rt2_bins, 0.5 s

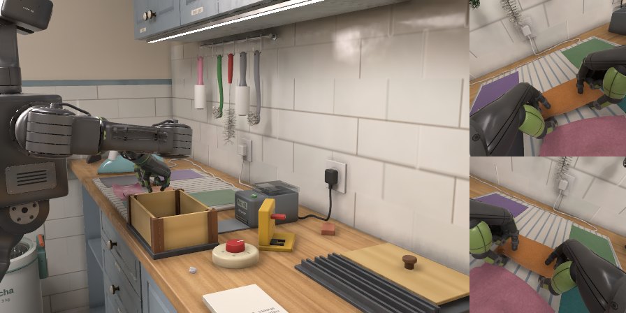R 505 139 33, 9 32 -94, 96 -27 0, 14, tips 15 26 124, 15 68 125, 6 43 74, -10 42 64, -22 40 58. L 530 230 35, -10 -32 -94, -96 27 1, 14, tips 15 -26 124, 15 -67 125, 7 -43 74, -10 -41 64, -22 -40 58. Base. Camera -303 -1184 406, 65 74 -17, 75 -66 -1

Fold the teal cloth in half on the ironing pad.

0 128 128 137 128 128 128 214 128 127 128 128 129 128 128 128 128 128 127 128 129 127 129 128 128 136 128 128 128 212 128 130 128 128 126 128 128 128 128 128 129 129 128 128 128 128 128 128
